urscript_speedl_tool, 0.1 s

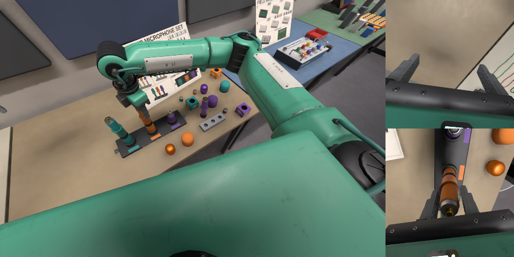R -196 403 309, 1 100 0, 75 0 -66, 39. L -554 271 171, 0 100 -1, -58 -1 -82, 110. Base. Camera 569, 0 86 50, 100 0 0

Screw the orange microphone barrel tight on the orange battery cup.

speedl(in_tool([-0.001, -0.001, -0.010, 0.00, 0.00, -1.96]), a=5) # right
rq_move(165) # right
speedl(in_tool([0.000, 0.000, 0.000, 0.00, 0.00, 0.00]), a=5) # left
rq_move(0) # left
set_base([0.000, 0.000, 0.00])
